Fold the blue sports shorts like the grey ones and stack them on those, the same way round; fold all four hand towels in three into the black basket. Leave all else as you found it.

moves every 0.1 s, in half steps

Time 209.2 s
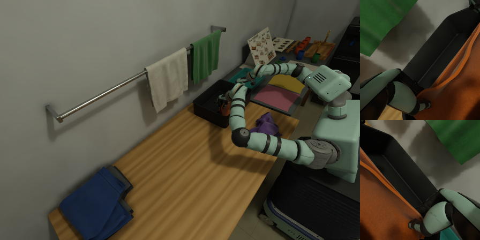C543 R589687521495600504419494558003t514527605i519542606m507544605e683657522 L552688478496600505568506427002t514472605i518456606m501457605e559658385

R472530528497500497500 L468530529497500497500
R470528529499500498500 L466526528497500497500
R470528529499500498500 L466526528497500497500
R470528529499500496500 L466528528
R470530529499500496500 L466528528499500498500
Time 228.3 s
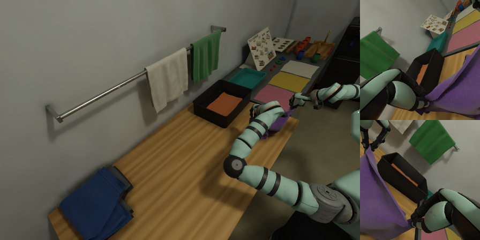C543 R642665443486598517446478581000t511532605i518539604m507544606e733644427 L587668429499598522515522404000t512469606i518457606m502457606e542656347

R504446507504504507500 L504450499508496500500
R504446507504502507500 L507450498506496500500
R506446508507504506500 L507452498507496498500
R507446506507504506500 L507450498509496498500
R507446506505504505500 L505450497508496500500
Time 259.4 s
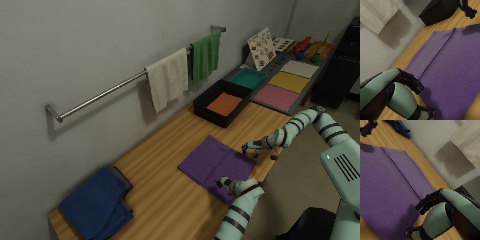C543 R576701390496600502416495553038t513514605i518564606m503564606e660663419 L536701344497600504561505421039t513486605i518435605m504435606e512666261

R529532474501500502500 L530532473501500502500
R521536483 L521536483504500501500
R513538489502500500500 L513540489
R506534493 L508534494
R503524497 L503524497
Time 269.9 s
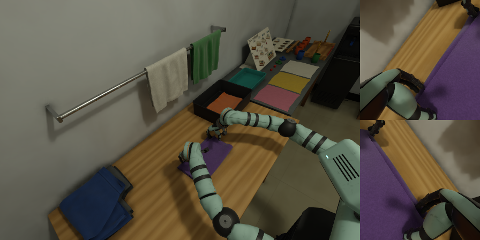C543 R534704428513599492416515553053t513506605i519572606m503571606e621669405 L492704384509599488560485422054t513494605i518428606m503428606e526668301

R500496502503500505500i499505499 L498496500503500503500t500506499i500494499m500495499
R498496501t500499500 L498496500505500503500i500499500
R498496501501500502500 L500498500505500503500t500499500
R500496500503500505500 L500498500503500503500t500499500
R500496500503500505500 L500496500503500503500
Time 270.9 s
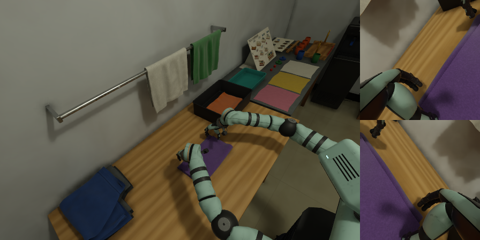C543 R533703429506600496416507553059t513503605i518575605m503575605e623669406 L490703386504600494561493421058t513496604i518425606m503425605e525669300

R503474497 L503474497
R503472497 L503472497
R502472499 L503472497
R503478497 L505478497
R503486497 L503486497
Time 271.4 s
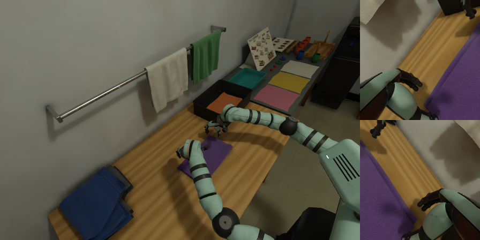C543 R533697429506600496416507553059t513503605i518575605m503575605e622666406 L491697386505600495561493421058t513496604i518425606m503425605e526666300

hold
hold
hold
R498502500500502500500 L502502500500498502500
R492510500500504500500 L501510504500496502500
R487518501502506500500 L502518509500494500500
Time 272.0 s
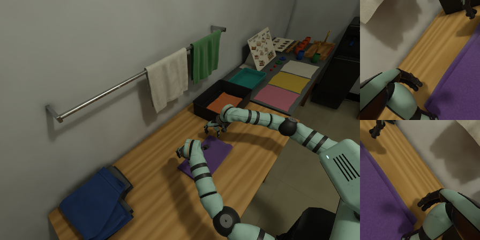C543 R531698430506600496416507554059t513503605i518575605m503575605e620666404 L490698387504600494562493422058t513496604i518425606m503425605e527666302

R483524502502506500500 L501526511500494500500
R487532503500506500500 L500532506502494500500
R491536502500506500500 L501534502502494500500
R496534501 L502534500500496500500
R500532498501502502500 L502532499500498500500
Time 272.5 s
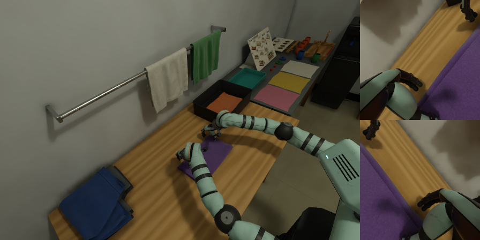C543 R527708431506600495419508559059t513503605i518575605m503575605e616670401 L490708390505600495566493425058t513496604i518425606m503425605e529670304

R504526499 L503526497
R504516499 L503516497
R503508497t500501500 L503506497
Rt499501500
hold
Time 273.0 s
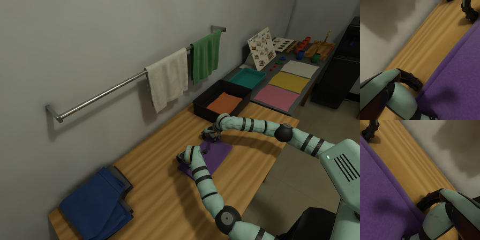C543 R527712431505600496420507559059t513503605i518575605m503575605e616672401 L490712389505600495566493425058t513496604i518425606m503425605e529673305

R502502499500500500500t499501500
hold
hold
R505500497t500503500i500498500m500497500 L505498495t500496500i500502500m500503500
R507500496t500505500i500495500m500495500 L506498493t500494500i500504500m500505500
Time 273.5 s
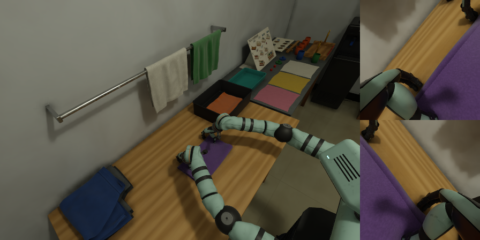C543 R527712431506600496420507559058t513504604i518574605m503574605e616672401 L490712389505600495566493425057t513495604i518425606m503426605e529673304

R508502494t500505500m500495500 L506498493t500494500m500505500
R508502494t500505500i500495500m500495500 L506498493t500494500i500504500m500505500
R507502496t500505500i500495500m500495500 L506498493t500495500i500504500m500505500
R507502496t500505500i500495500m500495500 L506498493t500495500i500504500m500505500
R507502496t500505500i500495500m500495500 L505498495i500504500m500505500
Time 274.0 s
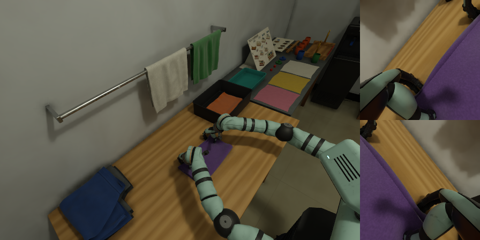C543 R529712430506600496420507559045t513509604i518567605m504566605e618673402 L491712388505600495566493425044t512489604i518431606m503434605e527673302

R507502496t500505500i500495500m500495500 L505500495t500496500i500505500m500505500
R507502496t500505500i500495500m500495500 L506500493t500496500i500505500m500505500
R507502496t500505500i500494500m500495500 L506498493t500496500i500505500m500505500
R507502496i500494500m500495500 L506498493t500496500i500506500m500505500
R507502496t500504500i500494500m500495500 Lt500496500i500506500m500505500
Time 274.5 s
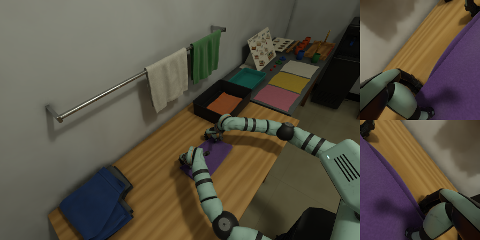C543 R530712429506600496420507559032t513515604i518559606m504559605e619673404 L492712387505600495566493425033t512484604i518438606m503440605e526674300

R507502496t500504500i500494500m500495500 L505500495i500506500m500505500
R507502496t500504500i500494499m500495500 L506500493t500496501i500507500m500505500
R507502496i500494499m500495500 L506500493i500507500m500506500
R507504496t500504501i500494500m500495500e502498500 L506500493t500496500i500508499m500506499
R507504496m500495500 L506500493t500494499i500508499m500507499
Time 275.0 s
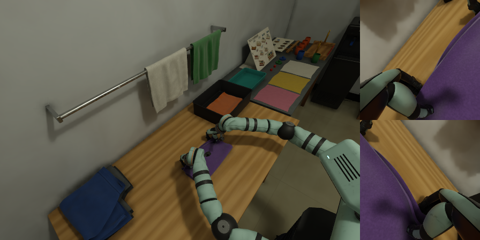C543 R531712428505600496420507559019t513520604i518551605m504551605e621673405 L493712386505600495566493425023t513481605i518446606m503446606e525674299

R507502496t500504500i500495500m500495500 L504500493t500493499i500508499m500507499
R507504496t500505500i500493500m500495500 L503500495i500507500m500506500
R507504496t500505500i500493500m500494500 L505500495t499495500i500507500m500506500
R507504496t500505500i499491498m500494499 L506500493t499495500i500507500m500506500
R507504496t500501500i499495498m500493499 L506502493t499494500i500509498m500507499
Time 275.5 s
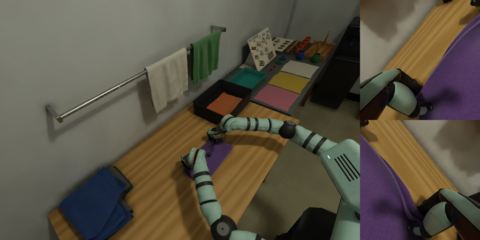C543 R532711428505600496420507559012t513523605i519547607m504547607e623672406 L494712385505600495566493425012t514477605i518452607m503453606e524675297

Rm500492499 Lt499493500i500509498m500507499
R505506497 Lt499497499i500504499m500508499
Rt500512498i499491497m500496497 Lt500484496i499512496m501506497
R504504499t502524493i498484493m501493495 L500502498t502472489i497519491m501510494
Rt503534487i497477489m501490493 Lt503464483i496524487m501512492
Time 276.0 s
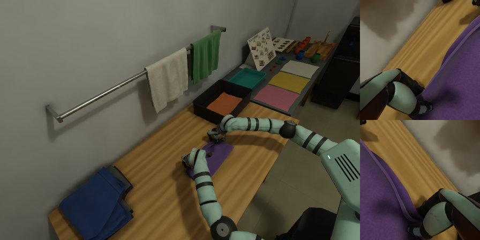C543 R533711427505600496420507559009t513521605i518543606m503543606e623673406 L494712385505600495566493425005t514476605i519458605m503459606e524675297

Rt504535485i497477487m501489493
Rt503534485m501488493
Lt503466484
hold
Ri497477487
hold
L500500498
R502492499 L500490498
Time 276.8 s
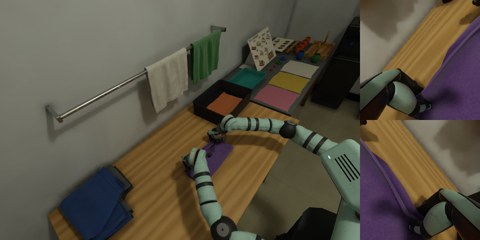C543 R533712427505600496420507559006t513524604i518543606m502543606e623673406 L494712385505600495566493425003t514474605i518458605m505459606e524675297

R505478497 L501476496e500484502
R508462494501500502500 L506458493501500502500
R513446489 L511444488503500503500
R519436484503500503500 L517438484503500503500
R522438479503500505500 L522438479503500503500
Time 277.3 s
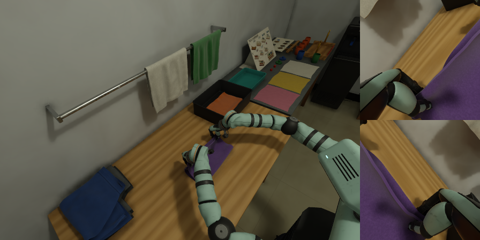C543 R535701425504600497420505559005t513525604i518542605m503542605e626668408 L496701383503600497566496425003t514474605i518458605m505459606e522669294

R527442476503500505500 L525440475503500503500
R532442473503500503500 L530442473503500503500
R532442473503500503500 L532442471503500503500
R530440473503500505500 L530442471505500503500
R530438473503500505500 L530440473505500503500
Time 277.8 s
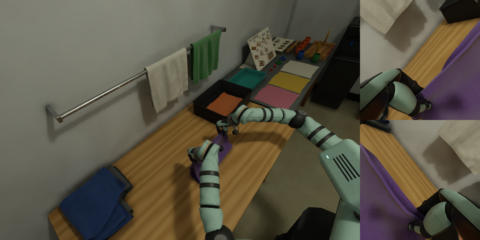C543 R542685419499600501420498560005t513525604i518542605m503542605e634661412 L503685376499600501566502425003t514474605i518458605m505459606e518662286

R530440473503500505500 L530440473503500503500
R527438476503498505500 L525440475503500505500
R521438481503500505500 L521436481505500505500
R516436486503500505500 L518436486505500503500
R513434489503500503500 L511436488505500503500
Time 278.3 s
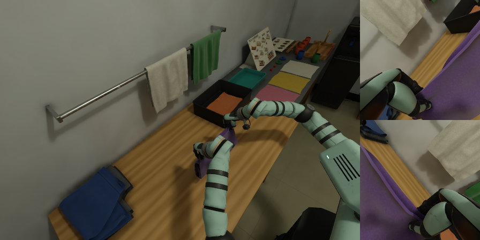C543 R548670413494600504420493559005t513525604i518542605m502542606e639652413 L509670371495600505566507426003t514474605i518458606m505459606e518654281

R510434492503500503500 L509432490503500503500
R508432492503500505500 L508432492503500503500
R506434493503500505500 L508436494503500503500
R505440495503500505500 L505440495503500503500
R503454497 L503452497503500503500
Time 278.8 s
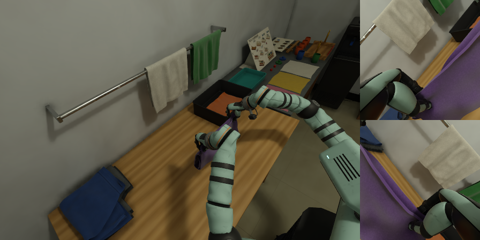C543 R550651412490599507420487559005t513525604i518542605m502542606e638644410 L511651369492599509566512426003t514474605i518458606m505459606e520645282

R502468499501500502500 L503466497503500503500
R502480499 L500482498
R502492499502500500500 L500492498
hold
hold
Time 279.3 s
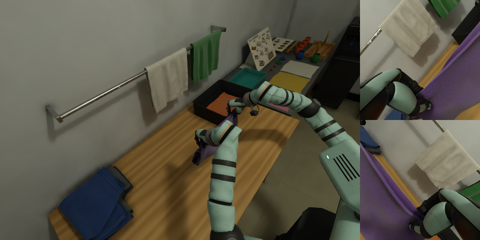C543 R550647412489599508420486559005t513525604i518542605m502542606e638642409 L511647369491599510566514426003t514474605i518458606m505459606e521643283

hold
hold
L502498499
hold
hold
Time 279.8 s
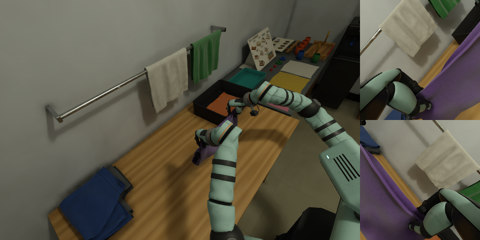C543 R550647412489599508420486559005t513525604i518542605m502542606e638642409 L511647369491599510566514426003t514474605i518458606m505459606e521643283

hold
hold
hold
B501498500
B503493500
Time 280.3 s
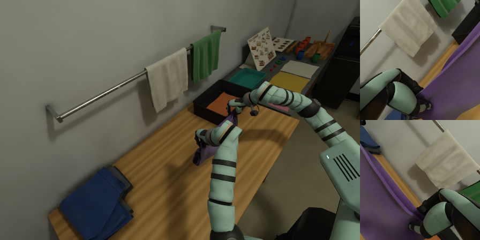C543 R550647412489599508420486559005t513525604i518542605m502542606e638642409 L511647369491599510566514426003t514474605i518458606m505459606e521643283

B507485500
B511476500
B515468499
B518462499
B521456499
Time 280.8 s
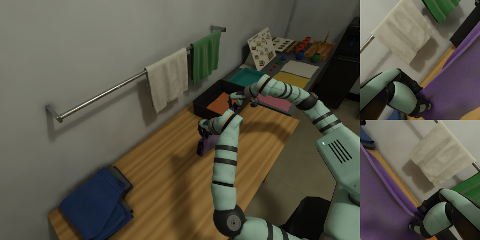C543 R555647427489599508420486559005t513525604i518542605m502542606e643642425 L516647385491599510566514426003t514474605i518458606m505459606e526643299

B523450499
B525445499
B527442499
B528440499
B529439499
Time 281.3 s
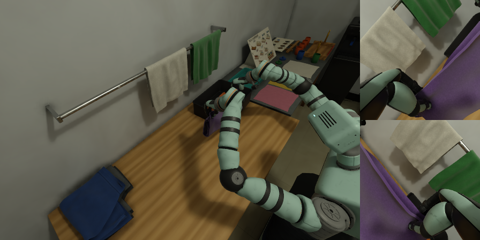C543 R564647456489599508421486559005t513525604i518542605m502542606e653642457 L525647414491599510566514426003t514474605i518458606m505459606e536643331

B529439499
B528440498
B527442498
B525445499
B523450499
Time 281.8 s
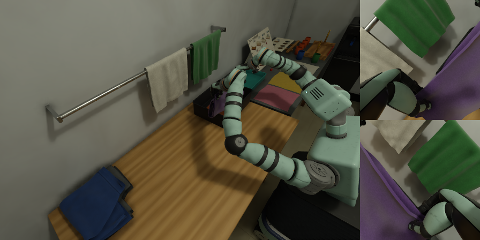C543 R577647496489599508421486560005t513525604i518542605m502542606e665642492 L538647454491599510565514425003t514474605i518458606m505459606e547643366

L500496494 B521455499
B518461499
B515468500
B512476500
B508484500
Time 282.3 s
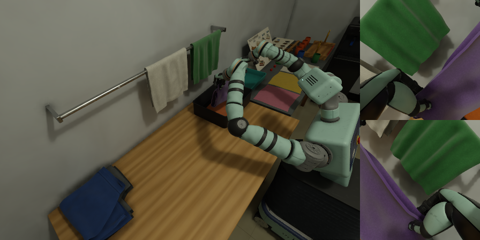C543 R584647517489599508421486560005t513525604i518542605m502542606e671642513 L545647475491599510565514425003t514474605i518458606m505459606e553643388

B503492500
hold
hold
hold
hold
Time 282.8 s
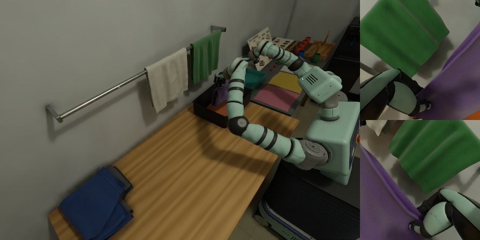C543 R585647518489599508421486560005t513525604i518542605m502542606e672642515 L545647476491599511565514425003t514474605i518458606m505459606e554643390

hold
R502496499
hold
hold
hold
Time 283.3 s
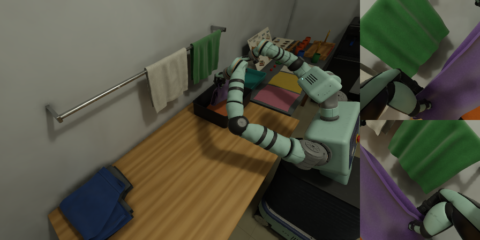C543 R584647518489599508421486560005t513525604i518542605m502542606e672642515 L545647477491599510565514425003t514474605i518458606m505459606e554643390

hold
hold
hold
hold
hold
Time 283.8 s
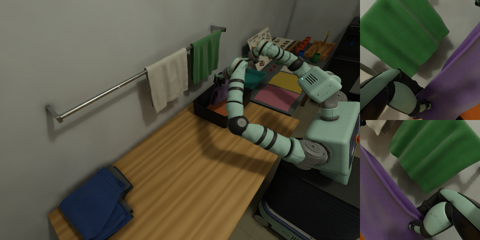C543 R584647518489599508421486560005t513525604i518542605m502542606e672642515 L545647477491599510565514425003t514474605i518458606m505459606e554643390

hold
hold
hold
hold
hold
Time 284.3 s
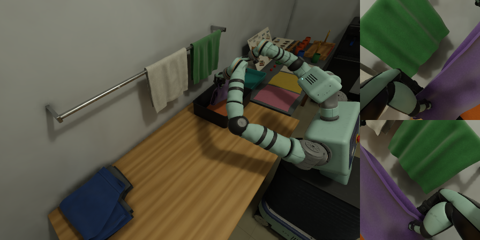C543 R584647519489599508421486560005t513525604i518542605m502542606e672642515 L545647477491599510565514425003t514474605i518458606m505459606e554643390

hold
hold
hold
hold
hold
